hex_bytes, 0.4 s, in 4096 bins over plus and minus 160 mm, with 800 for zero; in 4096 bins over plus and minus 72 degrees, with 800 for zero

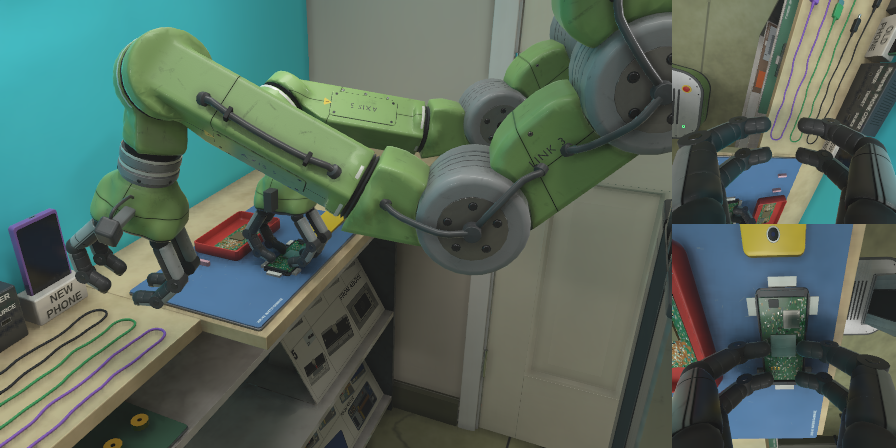R -88 464 836, -2 100 -5, 90 0 -43, 25, tips 19 -21 130, 18 20 130, -18 19 130, -18 -19 130. L -241 348 569, -32 95 7, -94 -32 14, 25, tips 18 21 131, 18 -21 131, -18 -20 131, -18 21 131. Camera 1325, -1 43 90, 100 2 0

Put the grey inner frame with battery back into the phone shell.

8118036C08357E57FDCD7800800800800800800800800800800800800800800800800800800CC5800800800800800800800800800800800800
